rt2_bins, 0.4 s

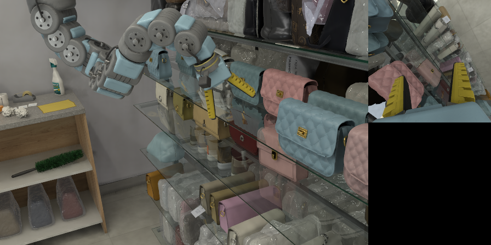R 469 -550 1357, 44 -6 -89, -82 37 -43, 92. Base. Camera -52 -1538 1712, 33 88 -33, 92 -38 -10

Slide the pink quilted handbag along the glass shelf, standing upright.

0 175 133 145 108 115 178 0 128 128 128
